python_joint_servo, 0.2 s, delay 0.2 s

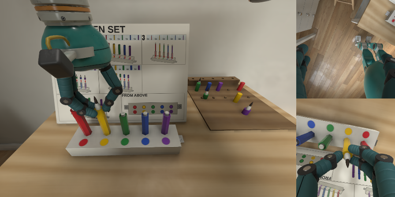R joints 79 32 -68 102 79 -93 4, 391 -12 125, 0 0 -100, 16 99 0, 8, tips 0 -13 145, 12 12 146, -12 12 146. L joints 5 129 23 107 -47 94 -60, 313 358 418, 0 -1 -100, 1 -100 1, 126, tips 0 75 145, 12 -74 147, -12 -74 147. Torso joints 486. Base. Head -24 37. Camera 188 -35 278, 73 -33 -60, -41 -91 0
right.servo_j([1.387, 0.557, -1.181, 1.785, 1.372, -1.629, 0.064])
right.gripper.move(0.008)
right.move_thumb(0.000, -0.013, 0.145)
right.move_index(0.012, 0.012, 0.146)
right.move_middle(-0.012, 0.012, 0.146)
left.servo_j([0.095, 2.256, 0.394, 1.875, -0.813, 1.634, -1.054])
left.gripper.move(0.126)
left.move_thumb(0.000, 0.075, 0.145)
left.move_index(0.012, -0.074, 0.147)
left.move_middle(-0.012, -0.074, 0.147)
torso.move(0.486)
base.move(0.000, 0.000, 0.000)
head.move(-0.420, 0.640)

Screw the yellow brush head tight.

right.servo_j([1.338, 0.529, -1.122, 1.783, 1.327, -1.690, 0.883])
right.gripper.move(0.000)
right.move_thumb(0.000, 0.002, 0.138)
right.move_index(0.012, 0.002, 0.142)
right.move_middle(-0.012, 0.000, 0.142)
